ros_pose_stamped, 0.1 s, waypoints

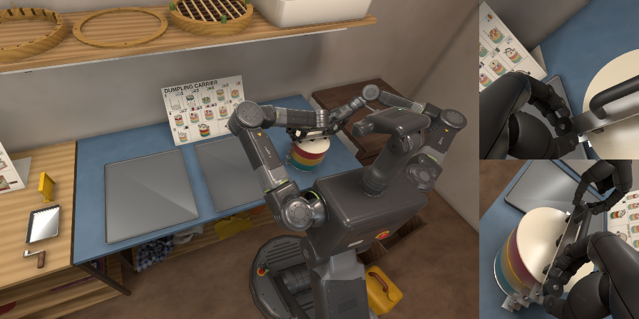R 421 -214 195, 0 1 -100, 5 100 1, 20, tips 15 29 124, 24 63 124, 6 64 124, -10 42 56, -22 42 51. L 432 -15 194, 0 1 -100, -99 -12 0, 18, tips 21 -30 124, 24 -65 125, 5 -63 125, -10 -42 56, -22 -41 51. Base. Camera -223 500 985, 58 -22 -78, -30 -95 5
right_pose: {position: {x: 0.4210, y: -0.2137, z: 0.1946}, orientation: {x: -0.027, y: -1.000, z: -0.005, w: 0.001}}
right_gripper: {position: 0.0196}
right_thumb: {thumb_x: 0.0155, thumb_y: 0.0289, thumb_z: 0.1240}
right_index: {index_x: 0.0237, index_y: 0.0630, index_z: 0.1243}
right_middle: {middle_x: 0.0059, middle_y: 0.0638, middle_z: 0.1244}
right_ring: {ring_x: -0.0100, ring_y: 0.0422, ring_z: 0.0563}
right_little: {little_x: -0.0217, little_y: 0.0423, little_z: 0.0513}
left_pose: {position: {x: 0.4317, y: -0.0148, z: 0.1935}, orientation: {x: -0.749, y: 0.663, z: 0.002, w: 0.004}}
left_gripper: {position: 0.0184}
left_thumb: {thumb_x: 0.0210, thumb_y: -0.0302, thumb_z: 0.1242}
left_index: {index_x: 0.0242, index_y: -0.0646, index_z: 0.1254}
left_middle: {middle_x: 0.0053, middle_y: -0.0627, middle_z: 0.1252}
left_ring: {ring_x: -0.0100, ring_y: -0.0416, ring_z: 0.0564}
left_little: {little_x: -0.0215, little_y: -0.0411, little_z: 0.0512}
base: {forward: 0.0000, left: 0.0000, turn_left: 0.000}

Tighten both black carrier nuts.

right_pose: {position: {x: 0.4215, y: -0.2131, z: 0.1950}, orientation: {x: -0.032, y: -0.999, z: -0.005, w: 0.002}}
right_gripper: {position: 0.0344}
right_thumb: {thumb_x: 0.0156, thumb_y: 0.0200, thumb_z: 0.1235}
right_index: {index_x: 0.0232, index_y: 0.0721, index_z: 0.1249}
right_middle: {middle_x: 0.0059, middle_y: 0.0718, middle_z: 0.1249}
right_ring: {ring_x: -0.0099, ring_y: 0.0414, ring_z: 0.0589}
right_little: {little_x: -0.0217, little_y: 0.0418, little_z: 0.0534}
left_pose: {position: {x: 0.4315, y: -0.0156, z: 0.1939}, orientation: {x: -0.747, y: 0.665, z: 0.002, w: 0.003}}
left_gripper: {position: 0.0335}
left_thumb: {thumb_x: 0.0180, thumb_y: -0.0205, thumb_z: 0.1242}
left_index: {index_x: 0.0234, index_y: -0.0727, index_z: 0.1255}
left_middle: {middle_x: 0.0058, middle_y: -0.0724, middle_z: 0.1253}
left_ring: {ring_x: -0.0099, ring_y: -0.0408, ring_z: 0.0591}
left_little: {little_x: -0.0211, little_y: -0.0406, little_z: 0.0528}
base: {forward: 0.0000, left: -0.0006, turn_left: 0.000}
